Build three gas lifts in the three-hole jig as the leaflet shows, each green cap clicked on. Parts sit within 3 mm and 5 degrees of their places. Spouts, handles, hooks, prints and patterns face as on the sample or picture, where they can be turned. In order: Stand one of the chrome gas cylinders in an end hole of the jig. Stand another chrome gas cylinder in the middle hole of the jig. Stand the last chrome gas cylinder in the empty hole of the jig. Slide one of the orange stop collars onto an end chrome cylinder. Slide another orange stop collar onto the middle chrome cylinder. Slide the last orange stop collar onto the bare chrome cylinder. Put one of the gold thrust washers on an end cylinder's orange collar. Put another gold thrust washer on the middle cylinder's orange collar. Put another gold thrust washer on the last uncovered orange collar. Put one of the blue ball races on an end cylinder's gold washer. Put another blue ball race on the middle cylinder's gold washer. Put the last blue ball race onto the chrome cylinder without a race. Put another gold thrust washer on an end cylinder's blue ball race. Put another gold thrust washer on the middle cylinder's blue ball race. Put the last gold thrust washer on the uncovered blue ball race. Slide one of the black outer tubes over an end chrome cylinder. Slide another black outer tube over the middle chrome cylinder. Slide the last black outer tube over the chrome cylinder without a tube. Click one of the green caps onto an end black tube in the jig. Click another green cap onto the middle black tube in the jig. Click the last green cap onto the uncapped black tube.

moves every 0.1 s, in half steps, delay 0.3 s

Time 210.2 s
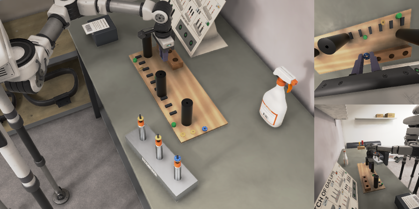C551 R495767531500600500461500592020e405711549

R494468397
R494470397500498500500
R492472397
R494472397500500500500
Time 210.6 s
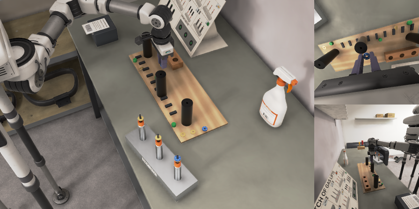C551 R494757508500600500461500592020e411705546

R494472397
R494472397
R494472395
R494474395
